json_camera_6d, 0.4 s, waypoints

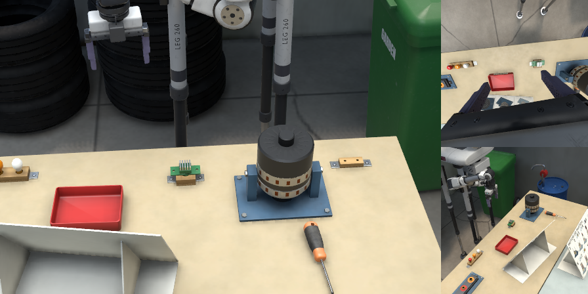R -226 -196 1616, 1 74 67, 98 -14 14, 108. Base. Camera 1261, 0 -74 -67
{"arm": {"position": [-0.226, -0.196, 1.616], "rotation": [-0.198, -0.656, 0.728, 0.980, -0.137, 0.143], "gripper": 0.108}, "base": [0.000, 0.000, 0.000]}

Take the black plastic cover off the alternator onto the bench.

{"arm": {"position": [-0.126, -0.168, 1.601], "rotation": [-0.828, -0.374, 0.417, 0.560, -0.557, 0.614], "gripper": 0.060}, "base": [0.000, 0.000, 0.000]}
